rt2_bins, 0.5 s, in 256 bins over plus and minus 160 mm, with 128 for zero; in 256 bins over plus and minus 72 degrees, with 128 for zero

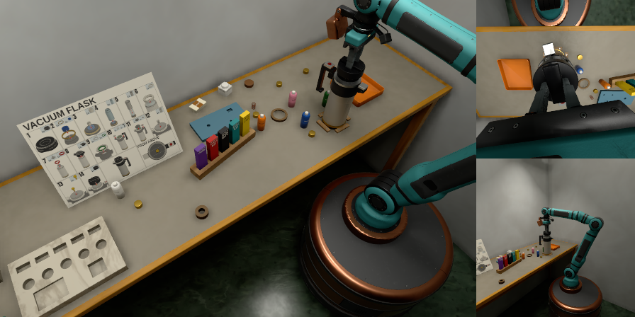R 364 74 286, -2 0 -100, -33 94 0, 28. Camera -294 839 1017, 53 -28 -80, -46 -89 1

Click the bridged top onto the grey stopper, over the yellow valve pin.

0 128 128 118 128 128 128 254
